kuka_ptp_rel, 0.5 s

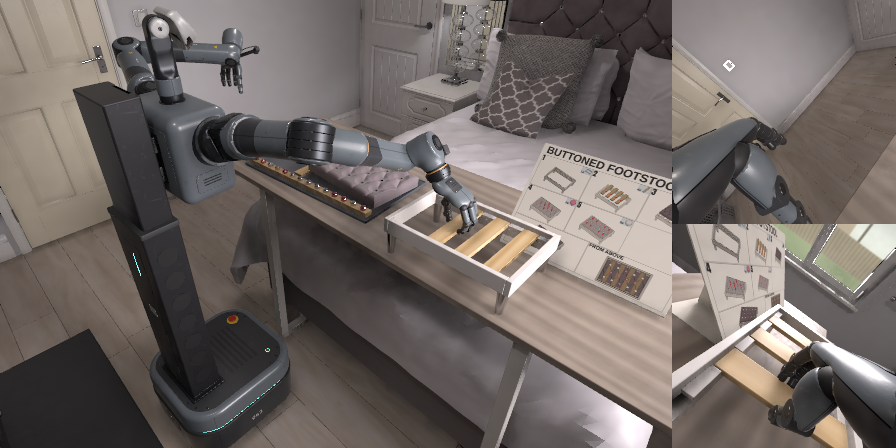R joints 102 113 -126 103 61 -67 111, 453 -666 108, 9 1 -100, 0 -100 -1, 34, tips 17 23 123, 26 73 125, 6 73 125, -15 73 121. L joints 92 99 -85 122 72 -98 111, 524 417 241, 1 1 -100, -32 -95 -1, 96, tips 17 13 122, 29 -101 125, 6 -107 124, -18 -107 121. Torso joints 621. Base. Camera -467 -1115 767, 59 58 -56, 69 -72 -2

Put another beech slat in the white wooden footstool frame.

R: PTP_REL {A1 0.08, A2 0.13, A3 0.08, A4 0.06, A5 0.01, A6 -0.13, A7 -0.12}
R: GRIP(38.2)
R: SET_thumb({thumb_x -2.8, thumb_y -31.5, thumb_z 9.3})
R: SET_index({index_x 1.1, index_y 21.7, index_z 5.1})
R: SET_middle({middle_x 0.0, middle_y 8.9, middle_z 1.6})
R: SET_ring({ring_x -0.1, ring_y 7.7, ring_z 1.3})
L: PTP_REL {A1 2.47, A2 -6.53, A3 -1.55, A4 3.12, A5 2.08, A6 -3.53, A7 9.19}
L: GRIP(67.7)
L: SET_thumb({thumb_x 0.1, thumb_y -18.4, thumb_z 1.6})
L: SET_index({index_x -2.0, index_y 19.2, index_z 1.6})
L: SET_middle({middle_x 0.0, middle_y 19.7, middle_z 0.0})
L: SET_ring({ring_x 1.8, ring_y 20.1, ring_z 0.1})
